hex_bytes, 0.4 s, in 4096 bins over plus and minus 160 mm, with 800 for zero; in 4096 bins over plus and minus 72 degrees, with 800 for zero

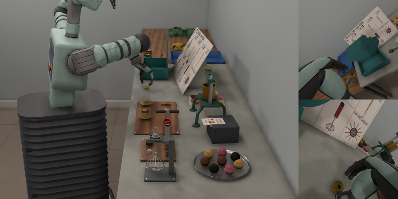R -20 796 2138, 0 100 0, 86 -1 -52, 38, tips 12 14 104, 18 65 105, 3 65 105. L -250 437 2391, 0 100 0, -96 0 -28, 81, tips 13 10 103, 18 -89 104, 3 -90 105. Base. Camera 827, 0 39 92, 100 1 0

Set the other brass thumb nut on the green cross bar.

80A7FB8C8813803800861800800800800800800800800800800800800800800800000800800800800800800800800800800800800
